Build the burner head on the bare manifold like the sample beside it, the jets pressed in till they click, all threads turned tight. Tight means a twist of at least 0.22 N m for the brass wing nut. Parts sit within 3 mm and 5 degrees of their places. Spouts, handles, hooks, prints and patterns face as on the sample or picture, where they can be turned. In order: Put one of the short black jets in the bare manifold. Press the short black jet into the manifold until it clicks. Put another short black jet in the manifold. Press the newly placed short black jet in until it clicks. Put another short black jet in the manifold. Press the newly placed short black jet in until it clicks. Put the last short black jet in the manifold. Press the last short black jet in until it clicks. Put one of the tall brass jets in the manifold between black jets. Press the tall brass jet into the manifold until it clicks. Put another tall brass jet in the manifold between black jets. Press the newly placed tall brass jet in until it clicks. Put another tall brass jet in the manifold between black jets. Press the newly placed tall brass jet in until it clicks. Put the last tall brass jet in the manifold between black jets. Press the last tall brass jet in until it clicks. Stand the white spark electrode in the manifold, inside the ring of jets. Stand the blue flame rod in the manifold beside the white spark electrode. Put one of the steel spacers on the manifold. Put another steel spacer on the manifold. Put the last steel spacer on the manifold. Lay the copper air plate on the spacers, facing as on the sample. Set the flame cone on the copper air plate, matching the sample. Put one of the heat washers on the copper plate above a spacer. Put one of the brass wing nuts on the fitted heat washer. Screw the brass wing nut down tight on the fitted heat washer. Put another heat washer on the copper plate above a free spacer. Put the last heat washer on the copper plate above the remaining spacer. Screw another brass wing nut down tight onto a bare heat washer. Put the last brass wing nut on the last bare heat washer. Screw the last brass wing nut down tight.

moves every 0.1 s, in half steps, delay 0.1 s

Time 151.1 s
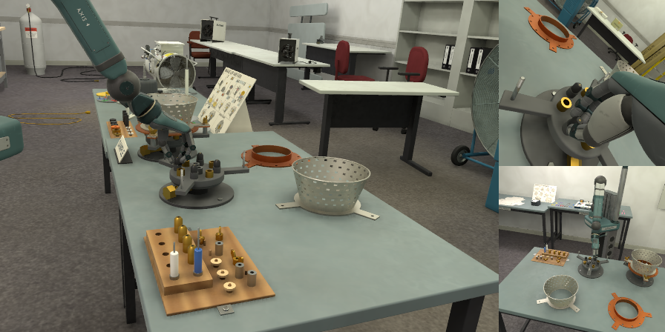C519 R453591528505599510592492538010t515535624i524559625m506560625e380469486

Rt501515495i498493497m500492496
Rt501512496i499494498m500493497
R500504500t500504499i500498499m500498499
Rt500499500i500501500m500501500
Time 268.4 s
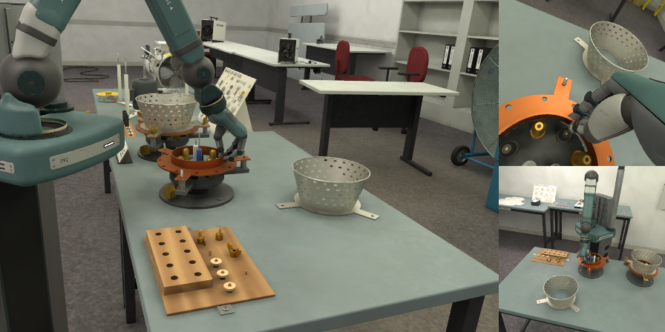C519 R484587526477595523597523502000t515539624i523551625m506551624e423458488

Rt500497500i500504500m500504500
R498500501500500500500t500492500i501511500m500510501
Rt500491500i501513500m500512501
R500500500t500494500i500508500m500508501
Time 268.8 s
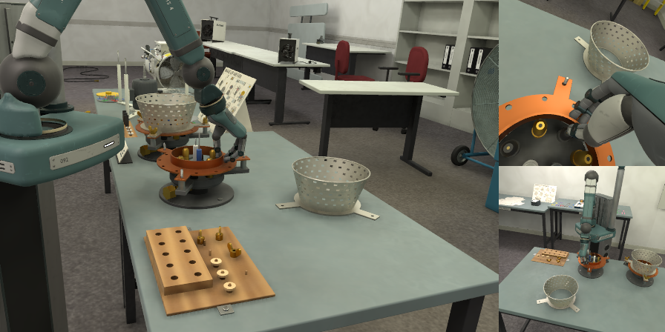C519 R484587526477594523597524502014t515532624i524560625m506561625e423458489

Rt500498500
R500498500
R500496500
R502486499
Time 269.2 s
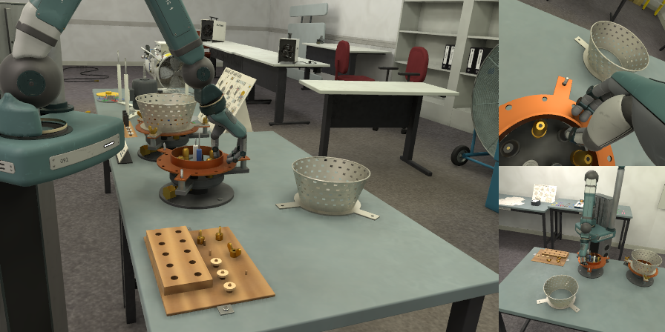C519 R484587526476594523597524502019t515530624i524563625m506564625e423458488

R505472496501504502500
R517466490501510504500
R537474480503520508500
R554484472503528510500
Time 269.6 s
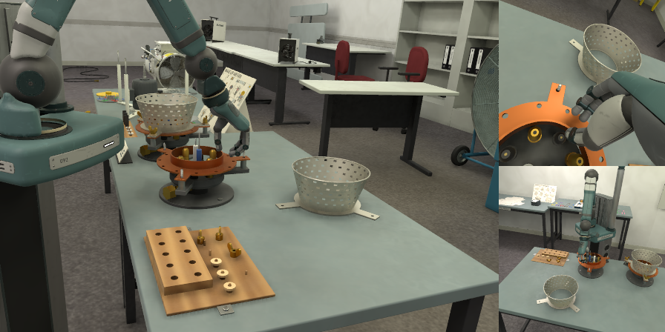C519 R488581524476594526596527494019t515530624i524563625m506564625e421457486

R562492469504532512500
R564496465504534512500
R566502464504534512500
R566504464504534512500
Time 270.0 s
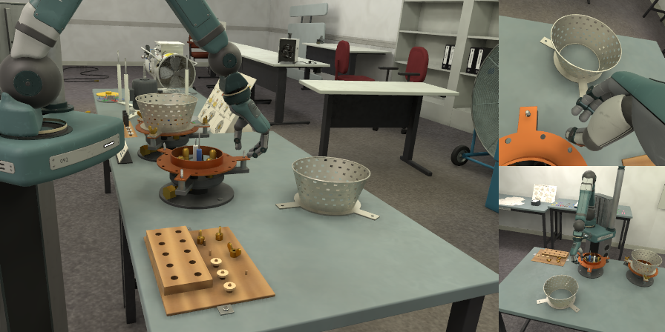C519 R501580518474590535589536472019t515530624i524563625m506564625e429460485

R564504465504534512500
R561506465506534511500
R563508464506536511500
R562508467504534512500
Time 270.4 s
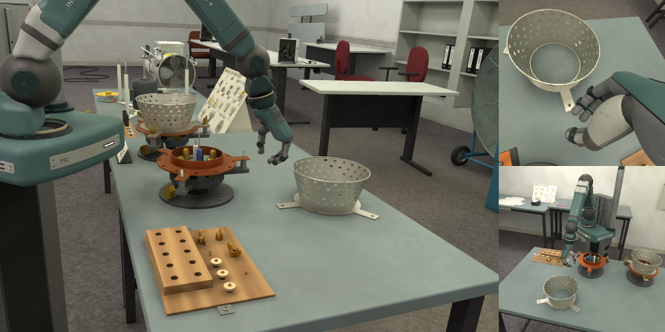C519 R515581512477587544575545452019t515530624i524563625m506564625e438465484

R563506468504534512500
R563506468504534512500
R563506471504534512500
R563506471504534512500
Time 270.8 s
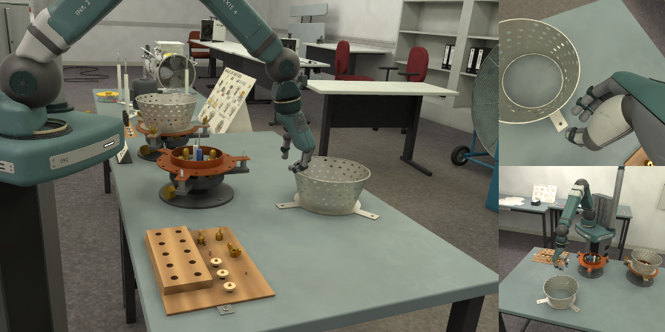C519 R528582506481583552556553436019t515530624i524563625m506564625e448473482

R563506474502534513500
R564504475502534513500
R565504477501534512500
R566506479501534512500
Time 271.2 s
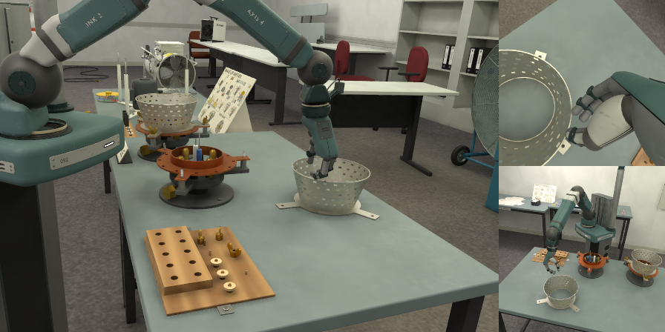C519 R542583501486581557533558426019t515530624i524563625m506564625e458484481

R565508480501534512500
R558508485500530510500
R544510490500522507500
R527510493499514506500
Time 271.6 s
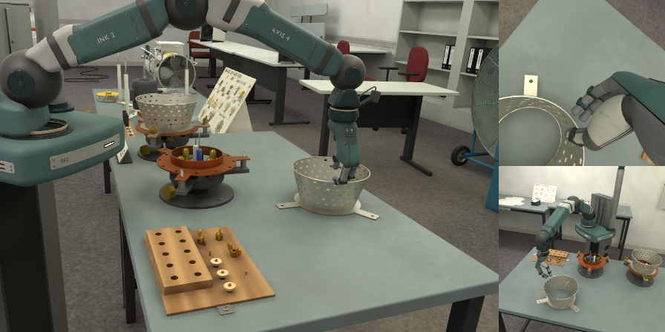C519 R555585498492580560512560421019t515530624i524563625m506564625e467499480

R512506496
R504502499500502500500
R500498500
hold
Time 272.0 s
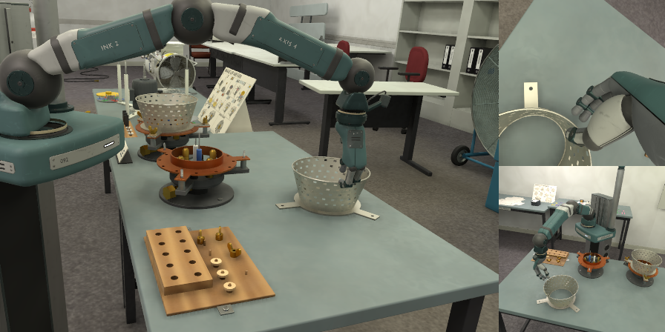C519 R556586497493580560508560421019t515530624i524563625m506564625e469503480

hold
R501514504
R502530509500498500500
R501540512
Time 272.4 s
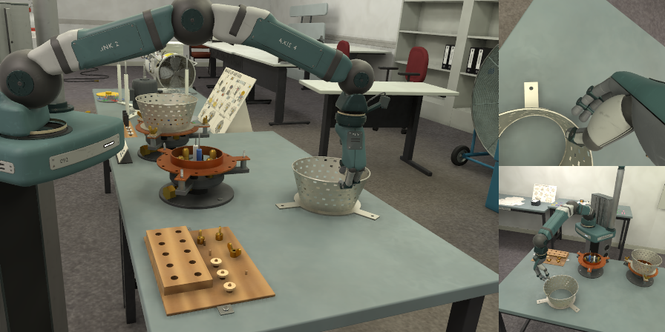C519 R557589498493580560509560421019t515530624i524563625m506564625e469505480

R501538512500498500500
R500530510
R500522507
R501510504
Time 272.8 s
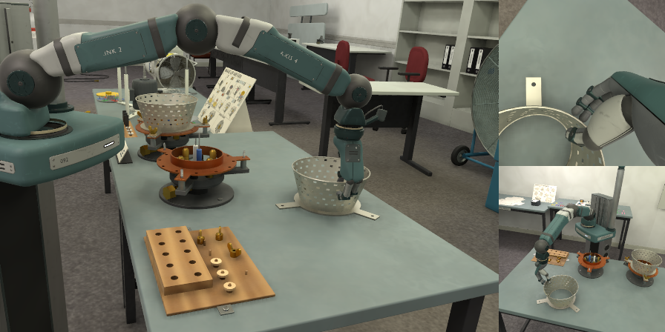C519 R557596500492580560509560421019t515530624i524563625m506564625e470508481

hold
R500500500
hold
Rt500504500i500496500m500496500
hold
Rt500504500i500496500m500495500
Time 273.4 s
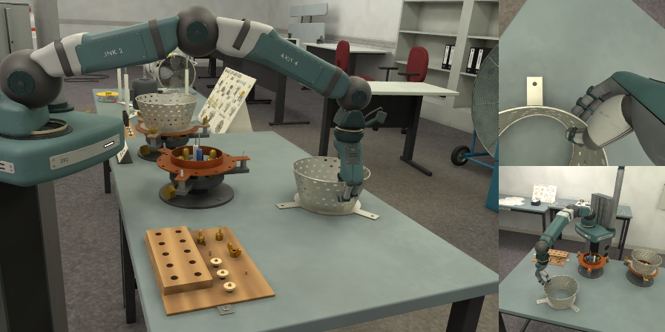C519 R557596500492580560509560421015t515532624i524561625m506562625e471509482

Rt500504500i500496500m500495500
Ri500496500m500495500
Rt500504500i500495500m500495500
Rt500504500i500495500m500495500
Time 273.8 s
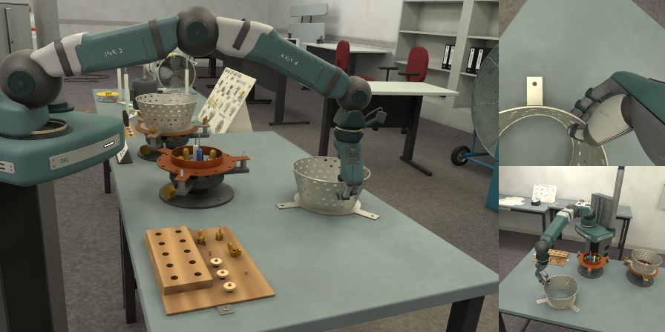C519 R557596500492580560509560421005t515536624i524557625m506556625e471509482

Rt500504500i500495500m500500499
Rt500500499i500498500m500499499
Rt502520492i498491496m499490495
Rt505538479i495481490m498480489
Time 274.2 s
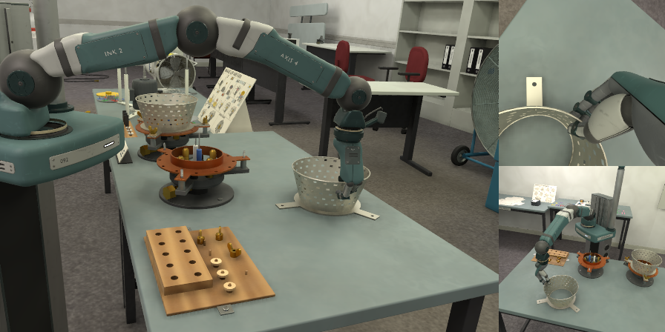C519 R557596500492580560509560421000t515539624i524553626m506554625e471509482

Rt508548466i493475485m497475484
R500498500
R500488500
R499474498m497475483
R499448498500498497500
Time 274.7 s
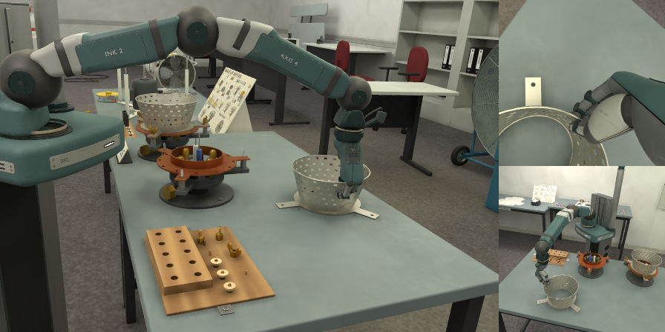C519 R557595500492580560509560421000t515541623i524552625m507553625e470508482

R496422498
R484402499500494500500
R471396501500488500500
R454402504500480500500
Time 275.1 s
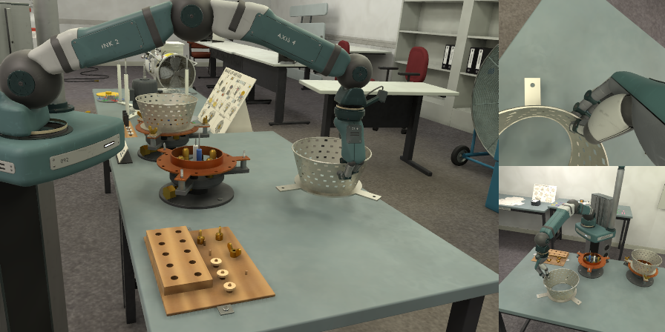C519 R555579500491580559513560421000t515541623i524552625m507553625e465495481

R436414507500474500500
R423428510500468500500
R417440512500464500500
R416454514500462500500
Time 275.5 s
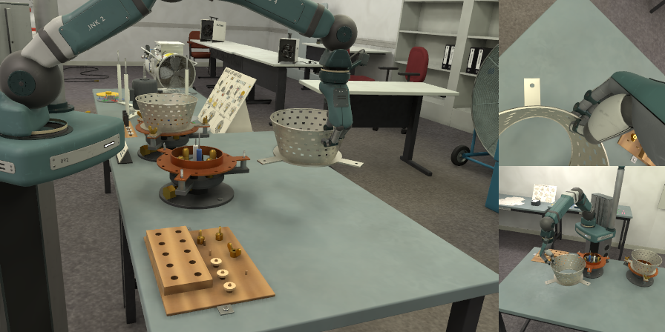C519 R543563502482580557526560424000t515541623i524552625m507553625e456481481

R419464518500462500500
R418468520500462500500
R421470521500462500500
R423470524500462500500
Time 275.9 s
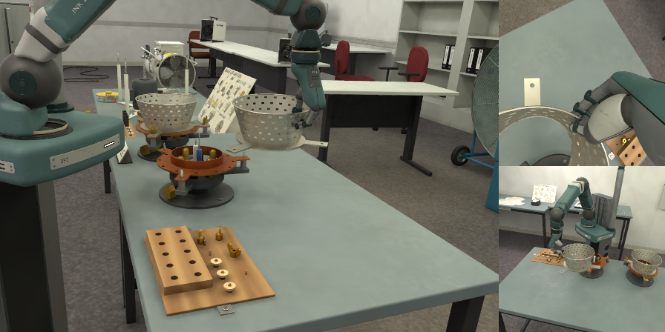C519 R522554506467581549549559436000t515541623i524552625m507553625e438465481

R425472526498462501500
R427474529498462501500
R428478531498462501500
R428482531498462501500
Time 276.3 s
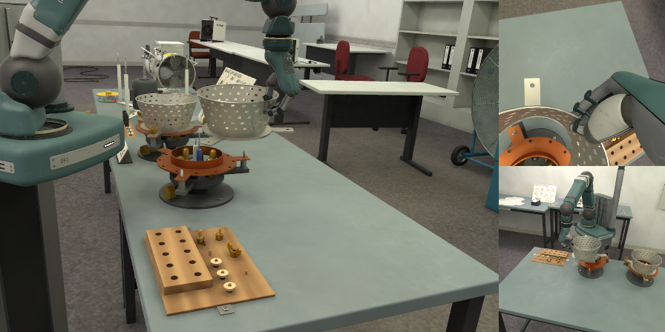C519 R506549511455581537566558452000t515541623i524552625m507553625e426458482

R431488531498464501500
R440498529498468501500
R452512526498472501500
R472538516498484501500
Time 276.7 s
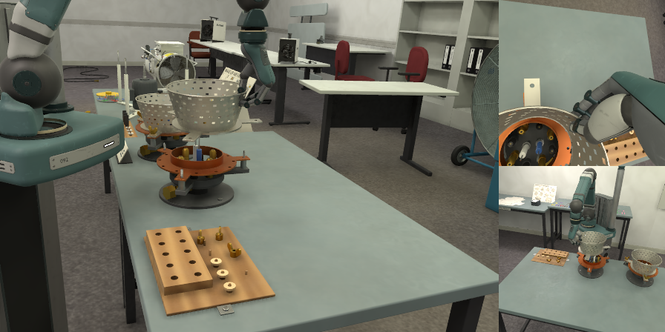C519 R491548517448582525576557470000t515541623i524552625m507553625e417455482

R489562508500494503500
R498564501
R500552500
R498526501
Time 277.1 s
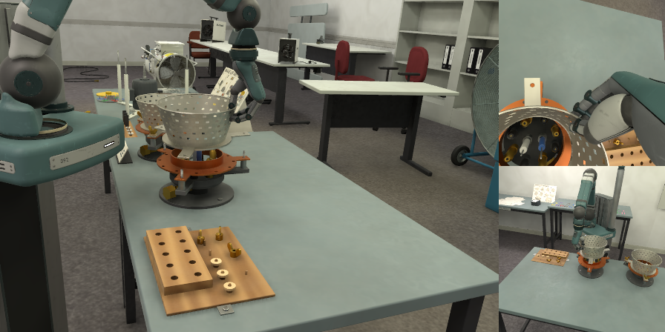C519 R489561518447582522578557474000t515541623i524552625m507554625e422457484

R498508501
R500498500
hold
hold
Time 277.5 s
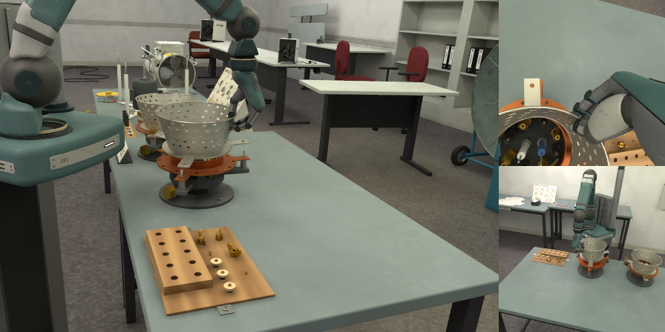C519 R489563518447582522578557474000t515541623i524552625m507553625e422457484

R500496500501500504500
hold
hold
hold
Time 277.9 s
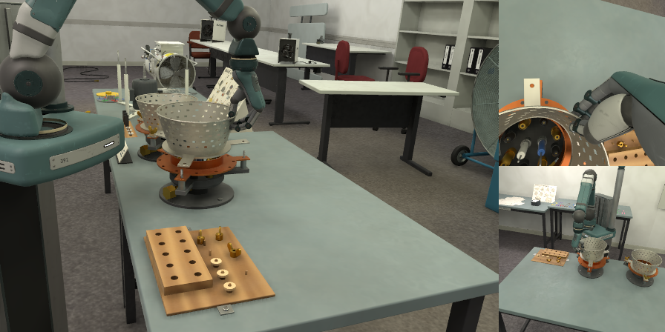C519 R489563518446582522577558474000t515541623i524552625m507553625e422457484

hold
hold
R498498501
hold
hold
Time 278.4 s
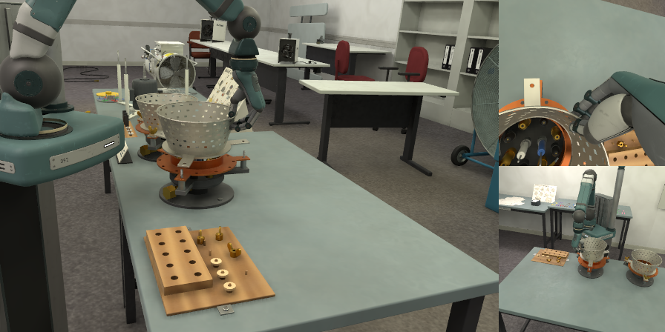C519 R489563518446582522577558474000t515541623i524552625m507553625e422457484

hold
R499502498501504504500
R499506498501508504500
R500508500501508504500
R500508500501508504500
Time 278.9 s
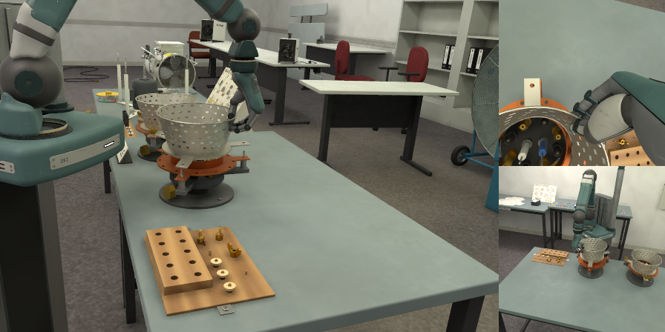C519 R489564518447581524576558470000t515541623i524552625m507553625e423457485

hold
hold
hold
hold
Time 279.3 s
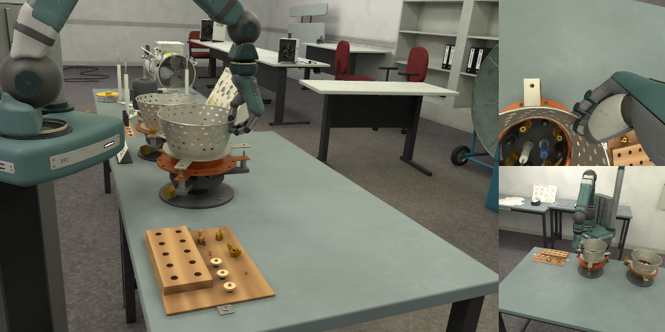C519 R489565518447581525575559469000t515541623i524552625m507553625e424458485

R500498500
Rt509546467i493475485
hold
hold
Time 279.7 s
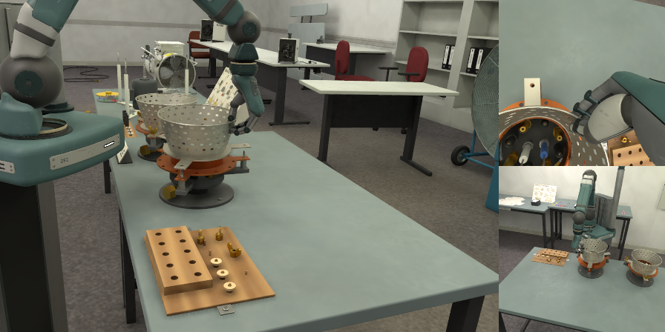C519 R489565518447581525575559469000t515541623i524552625m507553625e424458485

hold
R500500500
hold
R500500500
R500502500
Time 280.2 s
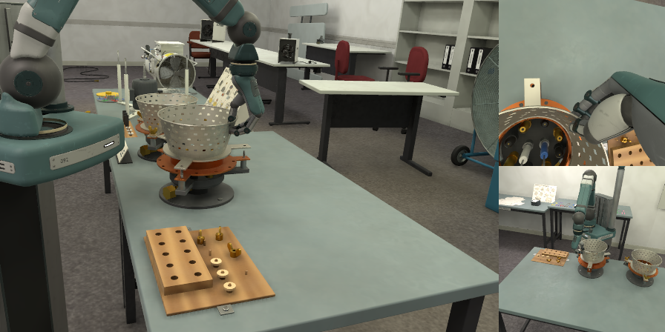C519 R489566518447581525575559469000t515541623i524552625m507553625e424458485

R500506500
R500508500
R499506498
R499506498
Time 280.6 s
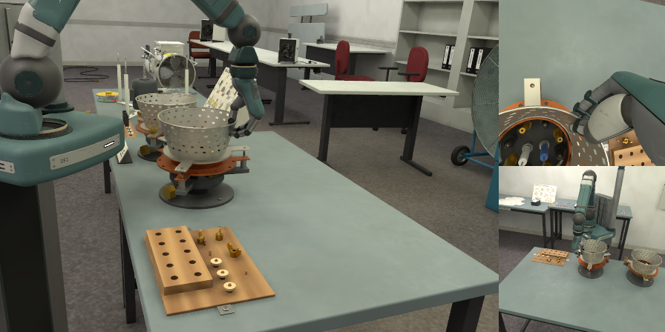C519 R489568518447581525575559469000t515541623i524552625m507553625e425458485

R500506500
R500508500
R500508500
R500506500
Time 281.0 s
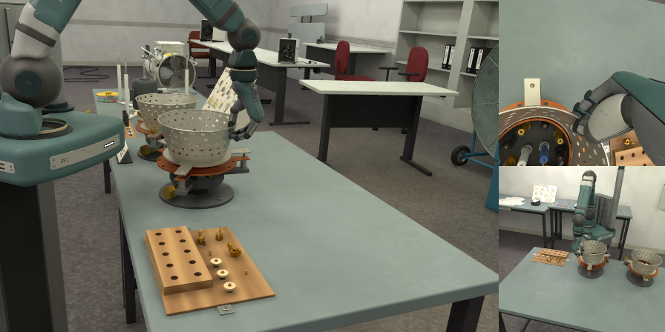C519 R489570518447581525575559469000t515541623i524552625m507553625e426459486

R500506500
R498506501
R497506502
R497504502
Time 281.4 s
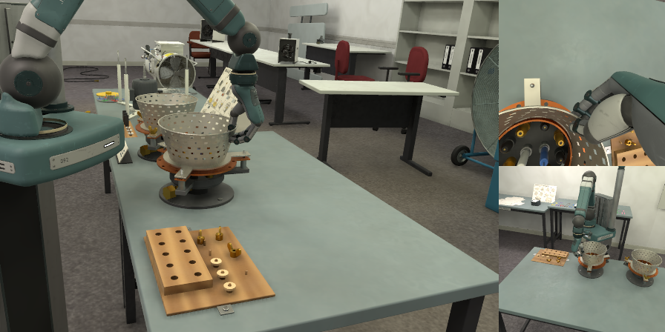C519 R489572518447581525575559469000t515541623i524552625m507553625e427459486

R498504504
R498504504
hold
hold
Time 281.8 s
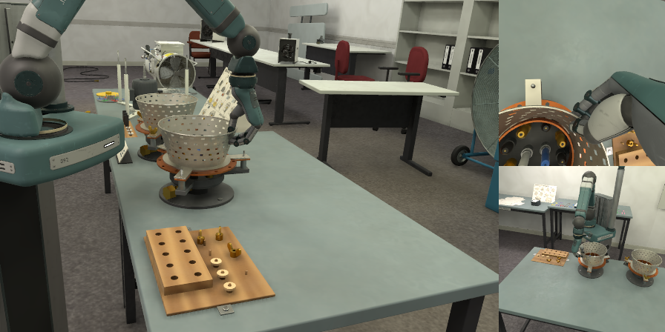C519 R489573519447581525575559469000t515541623i524552625m506553625e427460486

R500498500
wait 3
R498500501500500500500t508543472i494477487m497476485
Rt503521490i497489495m499489494
Rt500499500i500501500m500501500
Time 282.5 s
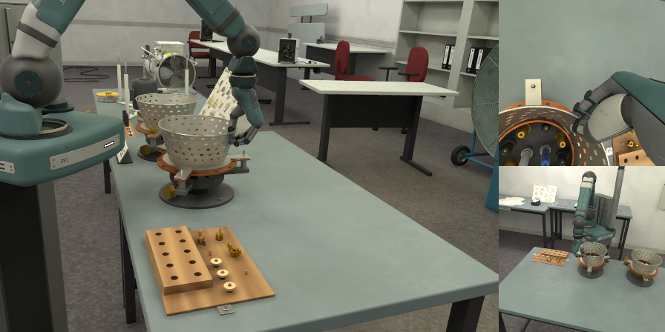C519 R489573519447581525575558469000t515540623i523552625m507553625e427460486

R500500500t500498500i500503500m500503500
Rt500497500i500504500m500505500
Rt500488500i500514500m500514500
Rt500484500i500515500m500514500
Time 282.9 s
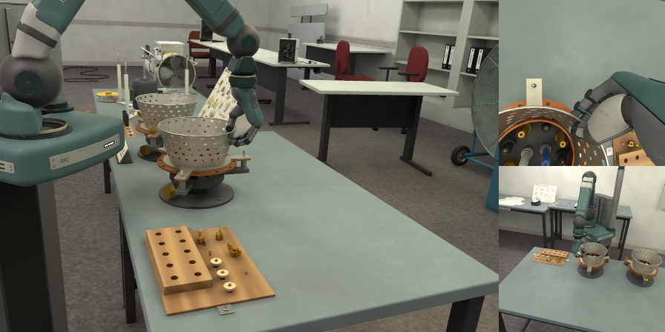C519 R489573519447581525575559469005t515536624i523556625m507557625e427460486

Rt500489500i500511500
Rt500496501m500504501
hold
hold
R498498501
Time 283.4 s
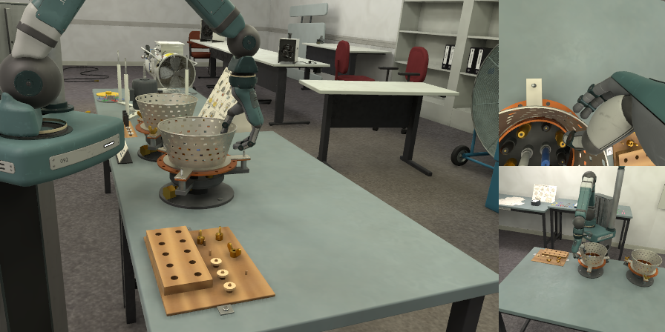C519 R489573519447581525575559469031t515524625i524569625m507570625e428460486

R498496501
R502484499
R508470497
R515462487500502497500
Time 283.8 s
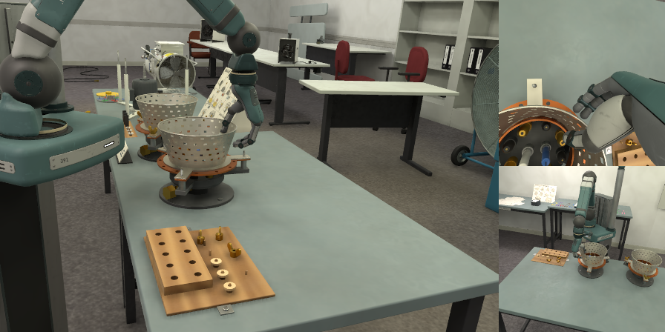C519 R489569519447581525575559469031t515524625i524569625m507570626e426459486

R521462472501502494500
R531470447502502489500
R540482426503500483500
R545492412502498479500
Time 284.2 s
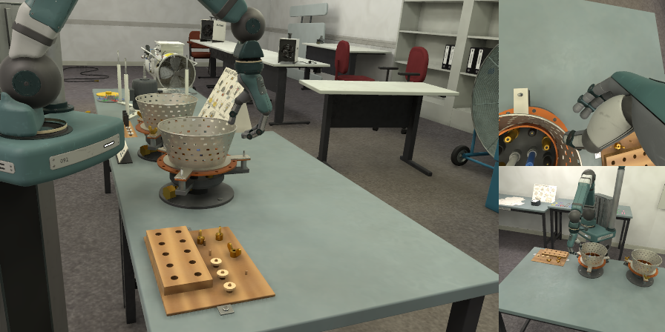C519 R496563508454584527579553469031t515524625i524569625m507570625e423457481

R547496408501498477500
R546498407499498476500
R544498405497498475500
R544498405495496476500
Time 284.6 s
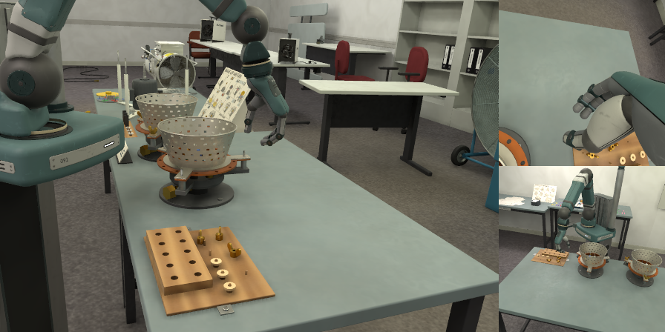C519 R507563489469591526587539470031t515524625i524569625m507570626e422456475

R544498408492496476500
R537500423493496480500
R526500441492498486500
R516500464496498491500
